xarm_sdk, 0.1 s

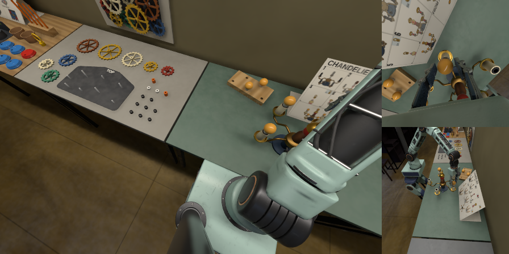R 504 -265 185, 0 0 -100, -71 -71 0, 56. Base. Camera -24 161 683, 40 18 -90, 42 -91 0
arm.set_servo_cartesian([504.4, -265.3, 185.3, -179.8, 0.1, -45.1])
arm.set_gripper_position(342)
base.move(0.0, 0.0, 0.0)

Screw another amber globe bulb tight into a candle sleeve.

arm.set_servo_cartesian([504.4, -265.3, 185.3, -179.8, 0.1, -17.6])
base.move(-0.1, -0.1, 0.0)
